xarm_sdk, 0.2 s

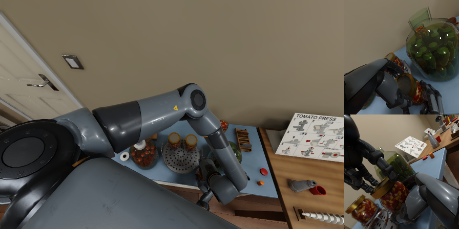R 331 -70 58, 78 59 -22, 60 -80 0, 71, tips 16 4 124, 28 91 125, 6 91 124, -14 43 56. L 337 -65 131, 2 0 -100, -82 -58 -1, 65, tips 18 -5 124, 27 -87 125, 6 -87 125, -14 -43 57. Base. Head 25 53. Camera 117 31 833, 55 25 -80, 42 -91 0
right.set_servo_cartesian([331.1, -70.4, 58.2, -178.9, -77.4, 35.9])
right.set_gripper_position(627)
right.move_thumb(16.5, 3.9, 123.6)
right.move_index(27.6, 90.9, 124.5)
right.move_middle(5.6, 91.5, 124.5)
right.move_ring(-13.6, 42.8, 55.9)
left.set_servo_cartesian([337.1, -65.5, 130.9, -179.2, -0.9, -54.7])
left.set_gripper_position(576)
left.move_thumb(18.0, -5.5, 123.7)
left.move_index(27.2, -86.9, 124.5)
left.move_middle(5.6, -87.1, 124.7)
left.move_ring(-13.6, -43.2, 56.5)
base.move(0.0, 0.0, 0.0)
head.move(24.9, 53.0)

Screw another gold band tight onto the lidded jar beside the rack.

right.set_servo_cartesian([330.9, -70.5, 58.1, -179.0, -77.4, 36.0])
right.set_gripper_position(497)
right.move_thumb(19.3, 43.6, 117.0)
right.move_index(25.7, 70.8, 123.6)
right.move_middle(5.6, 72.9, 121.6)
right.move_ring(-13.5, 42.8, 55.9)
left.set_servo_cartesian([338.8, -64.7, 131.0, -179.2, -0.4, -78.7])
left.set_gripper_position(447)
left.move_thumb(21.2, -44.4, 116.7)
left.move_index(25.3, -66.7, 122.7)
left.move_middle(5.6, -70.0, 121.2)
left.move_ring(-13.5, -42.8, 56.5)
